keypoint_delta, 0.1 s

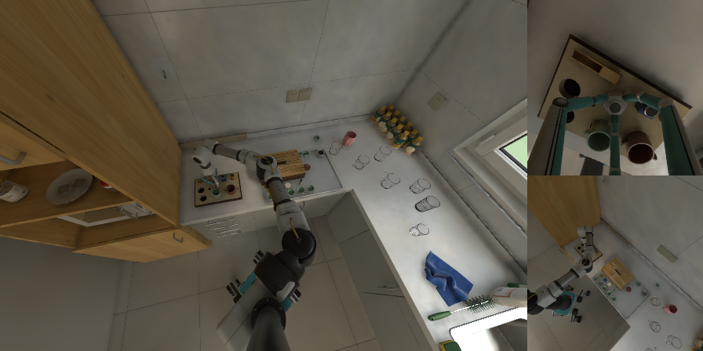R -325 1022 556, 0 100 -1, 98 0 19, 32, tips 0 -23 199, 20 11 199, -19 11 199. Base. Head -46 59. Camera 1074, 0 86 51, 100 0 0

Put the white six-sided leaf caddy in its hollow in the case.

R500501500528499506472500495t500508498i490494497m511494496 B500500500
